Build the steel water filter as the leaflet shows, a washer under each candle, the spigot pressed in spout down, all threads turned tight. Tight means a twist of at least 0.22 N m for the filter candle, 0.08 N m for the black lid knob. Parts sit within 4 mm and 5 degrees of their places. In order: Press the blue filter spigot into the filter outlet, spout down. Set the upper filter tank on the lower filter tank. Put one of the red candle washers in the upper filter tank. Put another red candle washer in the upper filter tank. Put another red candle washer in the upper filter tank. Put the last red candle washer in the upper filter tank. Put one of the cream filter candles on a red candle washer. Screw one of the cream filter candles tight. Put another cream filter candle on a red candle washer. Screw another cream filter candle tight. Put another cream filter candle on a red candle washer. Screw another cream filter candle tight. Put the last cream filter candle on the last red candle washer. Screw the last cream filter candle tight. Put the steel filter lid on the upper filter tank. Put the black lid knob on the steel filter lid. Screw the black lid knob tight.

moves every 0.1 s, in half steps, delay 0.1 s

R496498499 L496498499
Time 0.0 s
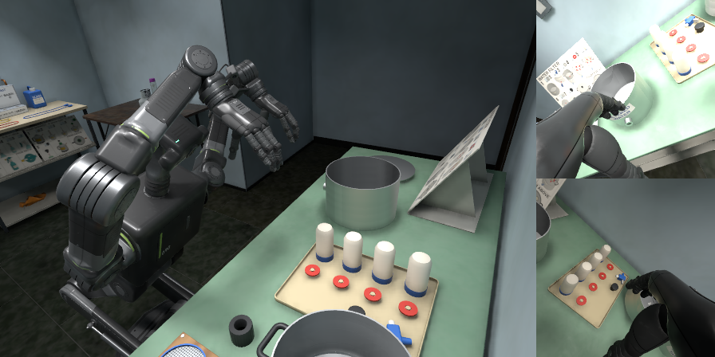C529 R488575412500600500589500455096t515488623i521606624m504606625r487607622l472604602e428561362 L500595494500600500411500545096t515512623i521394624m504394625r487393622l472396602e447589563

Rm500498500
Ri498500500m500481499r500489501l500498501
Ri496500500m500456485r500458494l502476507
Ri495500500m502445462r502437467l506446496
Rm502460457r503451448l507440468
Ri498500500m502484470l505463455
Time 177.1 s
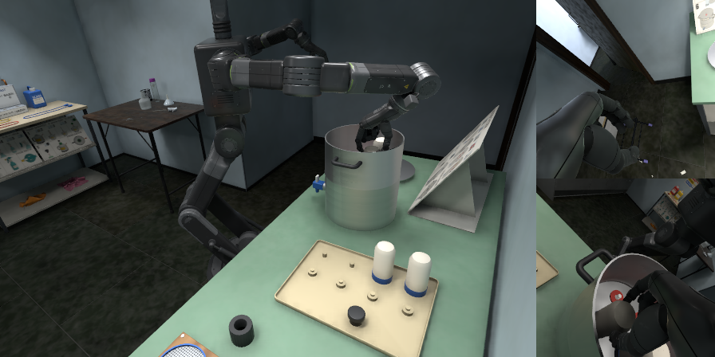C529 R569599463500600500407500537027t515518624i516574625m507545562r490543556l478542551e519540448 L554576650500600500400500497026t515474624i524433625m506433625r490459566l479461560e473546702

R500500500500592500500t500518496i501482496
R500500498500618500500t500516497i501483497e441508450
R500498498500620500500i501484497
R500498498500622498500t501515497i501485497
R500500498500622498500t502514498e396504441
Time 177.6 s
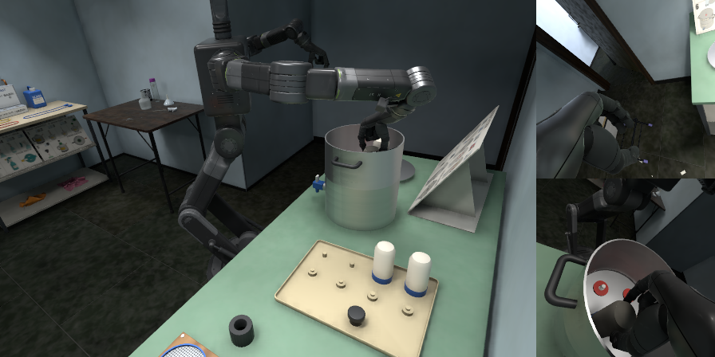C529 R569599462499600499463500593027t514518624i515574626m507545562r490543556l478542551e504542438 L554576650500600500400500497026t515474624i524433625m506433625r490459566l479461560e473546702

R500500498500620498500i502485497
R500498498500620498500
R500498498500614498500t501514498i502486498
R498500498500604498500
R498500498500596498500
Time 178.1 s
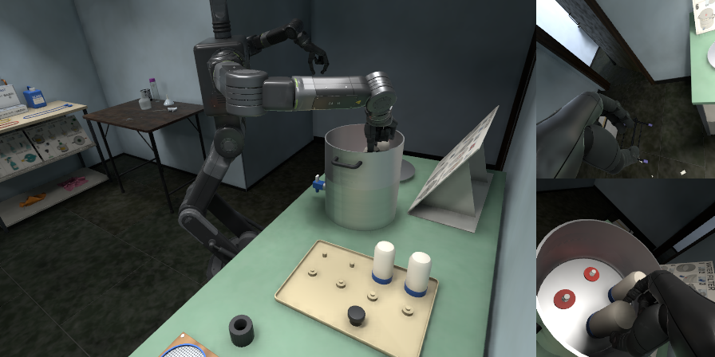C529 R569599462499600500559501581027t515518624i516574626m507545562r490543556l478542551e481543429 L554576650500600500400500497026t515474624i524433625m506433625r490459566l479461560e473546702

R498500500500590498500
R498500500498584500500
R498500500498582500500
R500500500498582500500
R500500500500584500500
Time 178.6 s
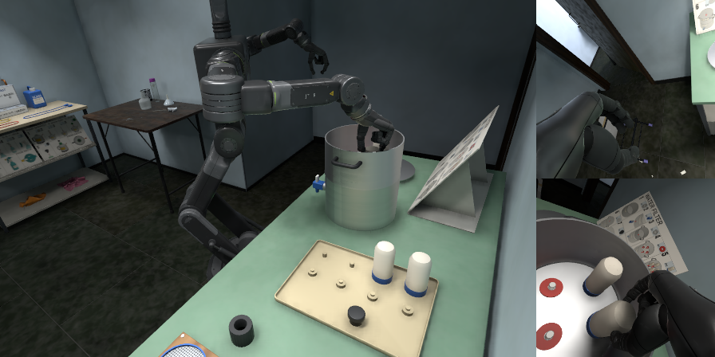C529 R569599462500600500598500519027t514518624i515575626m507545562r490543556l478542551e473544427 L554576650500600500400500497026t515474624i524433625m506433625r490459566l479461560e473546702

R500500500500590500500
R498500500498596500500e551490508 Le500500502
R498500500498602500500
R500500500500610502500e595480525 Le500500502
R500500502500618502500
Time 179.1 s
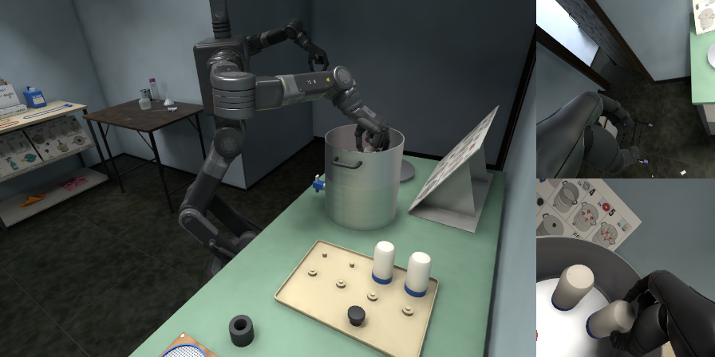C529 R568599462501600500581500442027t515518624i516575626m507545562r490543556l478542551e486542430 L554576650500600500400500497026t515474624i524433625m506433625r490459566l479461560e473546702

R500498502498622502500
R500500502498622502500t503513498i501486497e606488551
R498500502500622502500
R498500502500622502500e585482555
R499500504502622502500e574466556
